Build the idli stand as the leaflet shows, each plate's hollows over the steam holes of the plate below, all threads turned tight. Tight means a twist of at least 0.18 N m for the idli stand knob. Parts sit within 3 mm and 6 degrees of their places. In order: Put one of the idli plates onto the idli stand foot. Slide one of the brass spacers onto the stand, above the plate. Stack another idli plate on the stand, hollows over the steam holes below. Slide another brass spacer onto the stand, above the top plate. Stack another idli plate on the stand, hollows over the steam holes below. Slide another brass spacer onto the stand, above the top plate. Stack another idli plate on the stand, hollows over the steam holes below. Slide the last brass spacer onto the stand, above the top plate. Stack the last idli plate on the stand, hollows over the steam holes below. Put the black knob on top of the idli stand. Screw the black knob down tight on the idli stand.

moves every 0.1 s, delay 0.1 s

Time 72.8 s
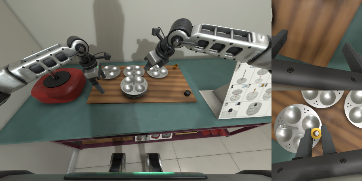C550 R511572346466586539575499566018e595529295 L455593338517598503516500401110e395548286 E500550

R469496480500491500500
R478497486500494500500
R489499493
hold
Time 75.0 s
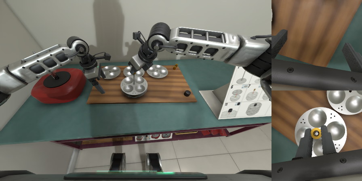C550 R497575344463586536568499573018e585531300 L455593338517598503516500401110e395548286 E500550

R500531500
R500533500
R500529500
R500523500
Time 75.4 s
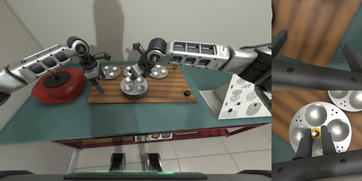C550 R497588343463586535568499573018e585538299 L455593338517598503516500401110e395548286 E500550

R501517500
R500512500
R500506500
R500502500
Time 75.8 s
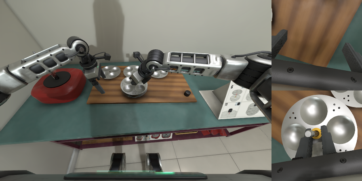C550 R497595343463586536568499573018e585541299 L455593338517598503516500401110e395548286 E500550

hold
hold
R500500500500500500518
R501498499 L500499499
R505488496 L500498499
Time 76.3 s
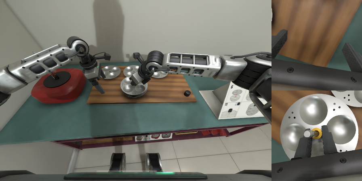C550 R497595343463586536568499573036e585541299 L455593338517598503516500401110e395548286 E500550

R509476493e512483497 L500498500
R509464493e512479497 L500498500
R507457496e508479498 L500498500
R510458506500505500500e507478498 L500498500
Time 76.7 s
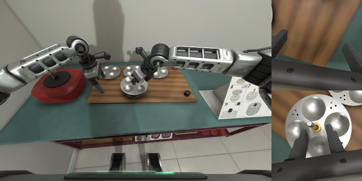C550 R500583341463586536568499573036e589534298 L455593338517598503516500401110e395548286 E500550

R515465517500511501540 L500498500
R520478526501515501540
R523488530501516501536 L500498500
R524496531501517501500 L500498500
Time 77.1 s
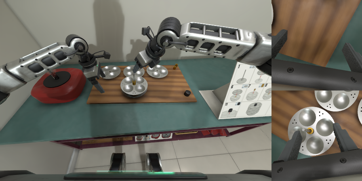C550 R508570349468585542580500560083e591528297 L455592338517598503516500401110e395548286 E500550

R525499531502517501500 L500498500
R525502530502517501500 L500498500
R525504530502518501500
R524508530502518501500 L500499500
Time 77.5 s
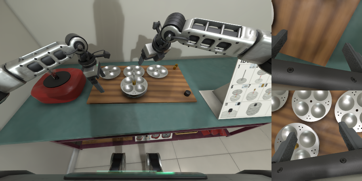C550 R518570362479583551592500538084e592529297 L455591338517598503516500401110e395547286 E500550

R524512530502517500500 L500499500
R525519530502517500500 L500498500
R524526529502517500500
R523534527502516500500 L500499500
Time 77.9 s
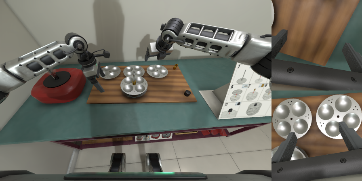C550 R529577375493582557599500513084e589533298 L455590338517598503516500401110e395547287 E500550

R521538525502514500500 L500499500
R520540523502513500500
R517538521502512500500 L500499500
R513530516502510500500
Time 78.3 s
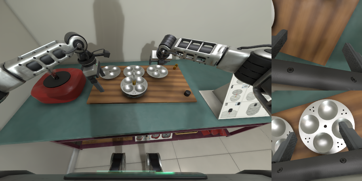C550 R538593385505581559600500492084e583541300 L455590338517598503516500401110e395547287 E500550

R509520510501507500500 L500499500
R505510505
hold
hold
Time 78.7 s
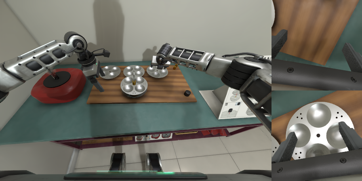C550 R542601389510580559599500483084e580544301 L455589338517598503516500401110e395547287 E500550

hold
R499510501e497502500
R499519500e495507500
R500519495e500508498
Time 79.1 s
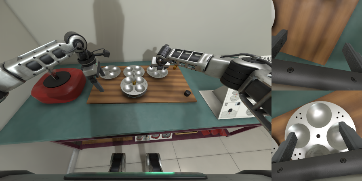C550 R542605389510580559599500484084e579545301 L455590338517598503516500401110e395547287 E500550

R503512489e508503497
R505505484e515499495
R506502481e518500493
R507505477
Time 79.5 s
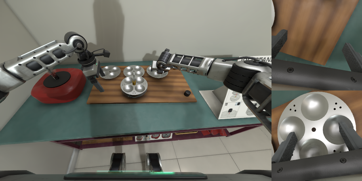C550 R543606384509579561599501483084e584545299 L455590338517598503516500401110e395547287 E500550

R508505476
R507505471
R505505465
R502505461
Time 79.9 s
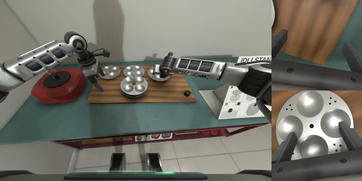C550 R545606373509579561599501483083e593545294 L455590338517598503516500401110e395547287 E500550

R500506458
R501507457
R502507457498500499500e516500488
R504507457e515499488
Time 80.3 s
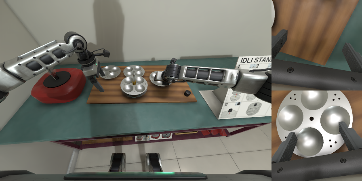C550 R545606356510579561599501484083e601546288 L455590338517598503516500401110e395547287 E500550

R505506459
R504506463
R502506470
R501506482
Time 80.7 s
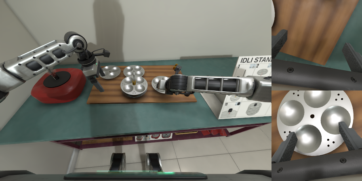C550 R546606342510578561599501484083e606546283 L455589338517598503516500401110e395547287 E500550

hold
hold
R501496496497497500500 L509494503500496499460
R503487496495494500526 L519487506500493498460
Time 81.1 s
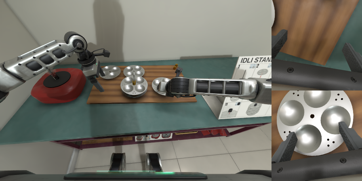C550 R546606340509579560599500485084e607546282 L457589338518598504518500402102e396547287 E500550

R505486500495490500500 L527481509500491498460
R505492501494486500500 L532478511501489497460
R506497501493484500500 L535476513501487496460
R507499501493484499500e511487490 L536477513501487496468
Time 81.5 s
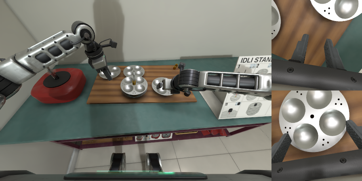C550 R548602340498584554600500504109e612540278 L470579343521597507534500406022e404544295 E500550

R507501500494484499500e508488492 L537481513502487496500
R507501500494483499500 L538484513502487496500
R507501500493483498500 L538489513502486497500
R508501500494484498500 L539494514503486497500
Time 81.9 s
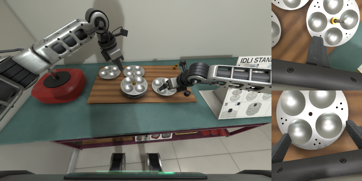C550 R551602340488589543596499528109e615536275 L486573348524596514552499415000e416541301 E500550

R507501499494484498500 L539502514503486496500
R507501500494483497500 L538509514503487496500
R508501500494483497500 L535518513503488497500
R509501499495483497500 L533524512503488498500
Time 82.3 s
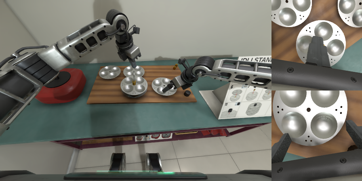C550 R555603340481593531586500551109e616535274 L502576354525594523568500427000e429543305 E500550

R509501499495483496500 L530528511503489498500
R509501500495484495500 L528531510503490498500
R508501500495484495500 L526533510503490498500
R509501500496483495500 L525533509503491498500
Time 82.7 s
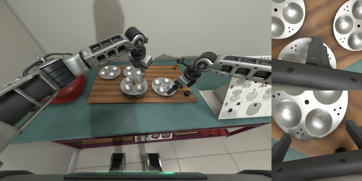C550 R559603339481596519571500570109e615534275 L515589359523593530579500439000e441548305 E500550

R509501500496484495500 L523530509503492498500
R508500500496485495500 L521527508502492498500
R507500500497488496500 L516521506502494499500
R505500500498492497500 L511514504501496499500
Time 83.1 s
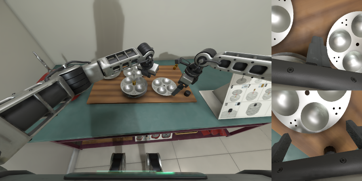C550 R562603339484598510554500584109e613534278 L524601362521591535585500448000e451552303 E500550

L505507502
R501500500500499500500
R500500500
hold
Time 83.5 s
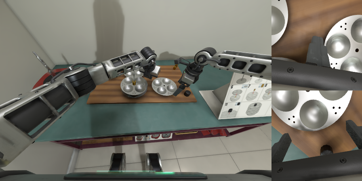C550 R563603339485598509551500586109e613534278 L525603362522591536586499449000e453553303 E500550

R500501500 L500500500
R499505500 L500504499
R499510500 L501509498
R499513500e497500504 L501513498501500501500
R499514500e496501505 L501514499
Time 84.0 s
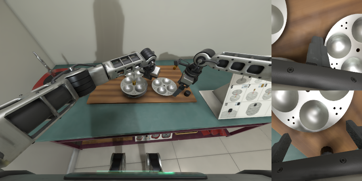C550 R562606339485598509551500586109e612534279 L525605362521591536586500449000e453555302 E500550

R498511501e497504503 L502511499500500500500
R497507502 L503507499
R496503503 L504504498
R495501503 L504501497
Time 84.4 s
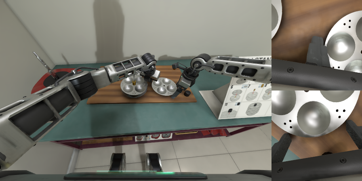C550 R561610340485598509551500586109e611536280 L527610361521591536586500449000e455556302 E500550

R495500503 L505500497
R495500502 L505500498
L504500498
hold
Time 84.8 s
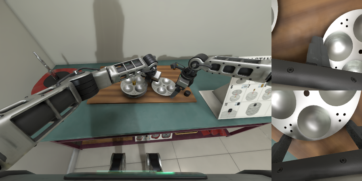C550 R560611341486599509551500586110e610536281 L527610361520591537587501450000e456556302 E500550

hold
R495486502 L503487497500500499500
R493472502501498500500 L500473496500499499500
R487462502501496501500 L493462494499498499500
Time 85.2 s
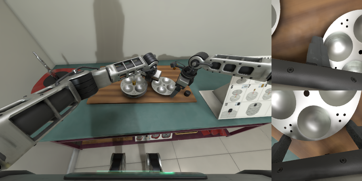C550 R560605341486599508551500586110e610534281 L526605361519591538587502451000e454554302 E500550

R481459501501494501500 L487460491499496499500
R478458502501493501500 L483459491500495499500
R477458501500493501500 L483458490499494498500
R476459501500493501500 L482459489499494498500
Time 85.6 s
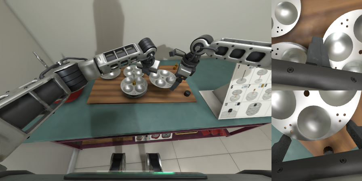C550 R553589341486599507543500590110e608528283 L518588358516591539591501459000e445548305 E500550

R474460501501492502500 L480461489499494499500e481489502
R471464502501490502500e485482512 L476465488499493499500
R467469502500489501500e481485515 L472470486500491499500
R462477502500488501500e477489517 L468477485500490498500
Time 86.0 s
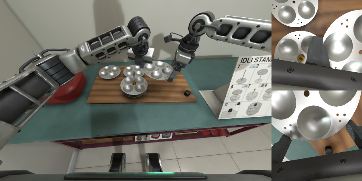C550 R542574341485599505532500595110e602521289 L506573354511591541596502471000e435543306 E500550

R459486501500487502500 L465486483499489498500
R457493501501486502500 L464493482499488499500
R456497501501486502500 L464498482500488499500
R456500501500486502500 L464501483500489498500
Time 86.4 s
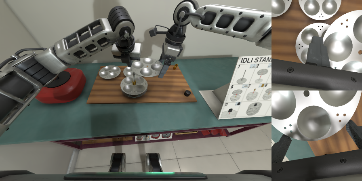C550 R527570342485599502513500599110e591519296 L488569348503590543599502489000e422543303 E500550

R458503501500487502500 L467503484499489498500e472501489
R467507501501490502500 L477507488499492499500e477496491
R478509500501494502500 L488509492500496499500e486497494
R487506500500497502500 L497507496
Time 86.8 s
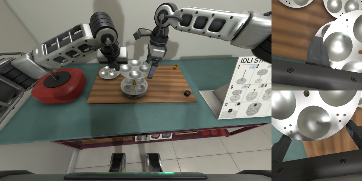C550 R515573343484599500500500600110e582521301 L476572343498590543600501502000e412543299 E500550

hold
R494499499
hold
hold
R495502498 L506502498
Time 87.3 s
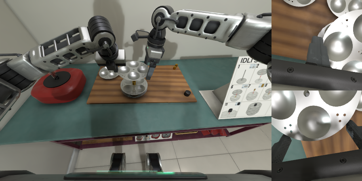C550 R514574343484599500499500600110e581521301 L475573343498590543600501503000e411543298 E500550

R496505498 L506505498
R496506498 L506506498
R495505499 L505505499
R495504499 L505505499
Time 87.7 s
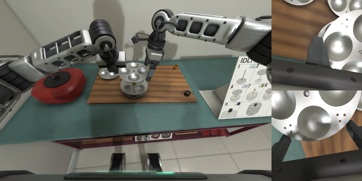C550 R514576343484599500499500600110e582522301 L476575343498591542600501503000e411544298 E500550

R495503499 L505504499
R495504499 L505504499
R495504499 L505504499
L505503499
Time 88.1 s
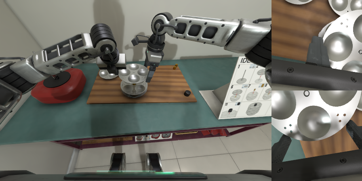C550 R514578343484599500499500600110e582523301 L476577343498591542600501503000e410545298 E500550

R495500499
hold
hold
R495512499 L505512499
R495524499 L505524499
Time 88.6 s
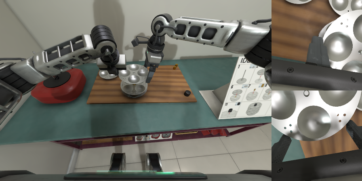C550 R514580343484599500499500600110e582524301 L476579343498590543600501503000e410547298 E500550

R495529499 L505529499
R496528500 L505527499
R496521500 L505521499
R497515499 L504515499
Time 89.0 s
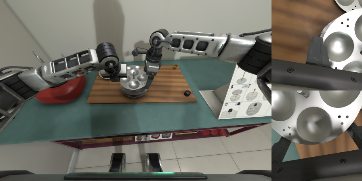C550 R514592343484599499499500600110e582530301 L476591343498591542600501503000e410552296 E500550

R498508499 L502508499
R501502499 L500502499
R505499500 L496499499
R508500500 L493499499
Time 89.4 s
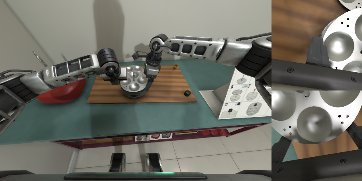C550 R515594342483599500499500600109e583531301 L475593342499590543600500502000e408553295 E500550

R506500500 L494500500
hold
hold
hold
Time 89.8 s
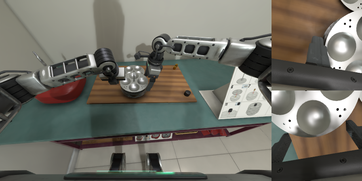C550 R516594342483598500499500600109e584531301 L474593342499591543600500501000e407553294 E500550

R510492504500503501500 L494492499499502500500
R520486508500507502460 L488484498499505500540
R523490513500512503460 L488482498498509500540
R521499517501516504460 L491486498497513500540
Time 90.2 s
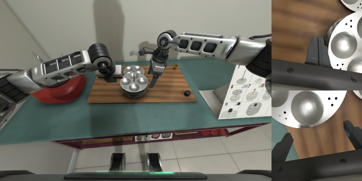C550 R523590346480598502509500600071e589530298 L470588342502591541600500494031e403550292 E500550

R521504521501519505467 L493489499497515501540
R521504521501519505500 L495490499497515501540
R521504521502518505500e511500494 L495492498497515501540
R521504521502518505500 L495494498497515501500e491493495
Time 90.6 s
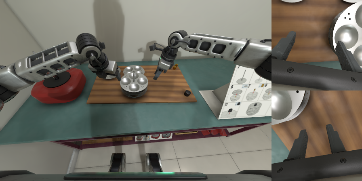C550 R532591354474596510536500593038e594531295 L467583341510593535596500472109e399546290 E500550

R522503521502518504500 L494495499497515501500
R522503521503519504500 L494495499497515501500
R521505521503519504500 L494497498497515501500
R521504522503518504500 L495497498497515501500
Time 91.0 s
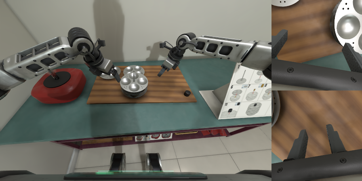C550 R541593363473594521560500580038e597532293 L465581340516595528587500451109e396544288 E500550

R522504521504518504500 L495498498498515502500
R523503521504518504500 L494499499498515502500
R523503521504518503500 L493499498497515502500
R522504522504518503500 L493500498497515502500
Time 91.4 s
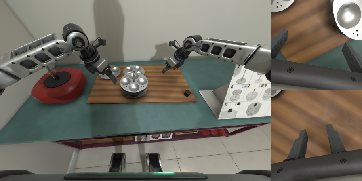C550 R551595373475591533579500561038e599534292 L462581340519596521574500432109e394543287 E500550

R523505521505519503500 L494501498498516502500
R523504521505519502500 L494502499498515502500
R523504521505518502500 L494504498498515502500
R523504521505518502500 L493506498498515503500
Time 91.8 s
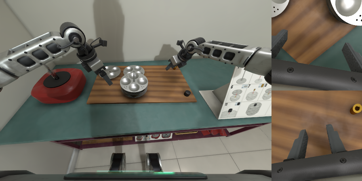C550 R561597382482587546593500536038e599535292 L460582339520597513556500417109e394543287 E500550

R523505521505518501500 L493508498499515503500
R523505521505518501500 L494509499499515503500
R523505520505518501500 L493512499499514503500
R523504519505517500500 L494513499499513502500
